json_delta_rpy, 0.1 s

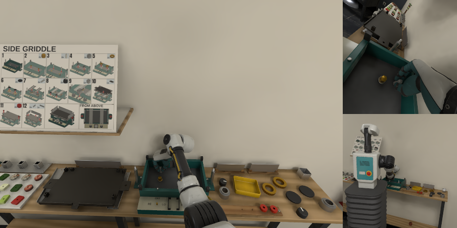R 634 -94 53, 7 2 -100, 50 87 5, 4, tips 15 36 124, 23 53 125, 6 56 124, -10 43 56, -22 41 51. Base. Head -13 28. Camera 86 -23 681, 85 -20 -48, -23 -97 0

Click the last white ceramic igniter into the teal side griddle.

{"arm": {"position": {"x": 0.3, "y": 0.0, "z": -0.2}, "grip": 0.00}}
